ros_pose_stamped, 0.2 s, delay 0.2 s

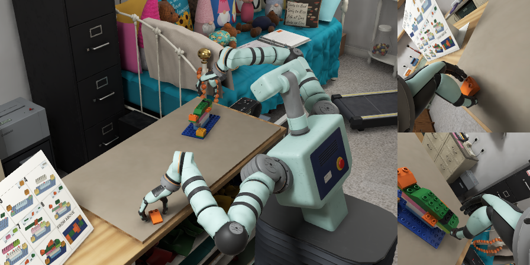R 613 -117 134, 0 -4 -100, 97 23 -1, 46, tips 13 10 104, 20 68 105, 5 69 105. L 369 489 30, 0 0 -100, -48 -88 0, 50, tips 12 -8 104, 20 -71 105, 5 -71 105. Base. Camera -489 1369 1092, 52 -67 -53, -79 -61 -1
right_pose: {position: {x: 0.6127, y: -0.1170, z: 0.1337}, orientation: {x: 0.620, y: 0.784, z: -0.014, w: 0.013}}
right_gripper: {position: 0.0463}
right_thumb: {thumb_x: 0.0125, thumb_y: 0.0097, thumb_z: 0.1041}
right_index: {index_x: 0.0199, index_y: 0.0684, index_z: 0.1052}
right_middle: {middle_x: 0.0052, middle_y: 0.0688, middle_z: 0.1054}
left_pose: {position: {x: 0.3693, y: 0.4893, z: 0.0296}, orientation: {x: 0.968, y: -0.249, z: 0.001, w: 0.001}}
left_gripper: {position: 0.0502}
left_thumb: {thumb_x: 0.0125, thumb_y: -0.0078, thumb_z: 0.1043}
left_index: {index_x: 0.0195, index_y: -0.0707, index_z: 0.1054}
left_middle: {middle_x: 0.0054, middle_y: -0.0706, middle_z: 0.1051}
base: {forward: 0.0000, left: 0.0000, turn_left: 0.000}

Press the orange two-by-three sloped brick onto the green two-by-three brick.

right_pose: {position: {x: 0.6131, y: -0.1170, z: 0.1329}, orientation: {x: 0.620, y: 0.784, z: -0.015, w: 0.014}}
right_gripper: {position: 0.0465}
right_thumb: {thumb_x: 0.0127, thumb_y: 0.0098, thumb_z: 0.1041}
right_index: {index_x: 0.0199, index_y: 0.0686, index_z: 0.1053}
right_middle: {middle_x: 0.0048, middle_y: 0.0689, middle_z: 0.1053}
left_pose: {position: {x: 0.3699, y: 0.4891, z: 0.0294}, orientation: {x: 0.968, y: -0.249, z: 0.000, w: 0.001}}
left_gripper: {position: 0.0320}
left_thumb: {thumb_x: 0.0125, thumb_y: -0.0196, thumb_z: 0.1043}
left_index: {index_x: 0.0195, index_y: -0.0606, index_z: 0.1054}
left_middle: {middle_x: 0.0054, middle_y: -0.0604, middle_z: 0.1051}
base: {forward: -0.0001, left: 0.0000, turn_left: 0.000}
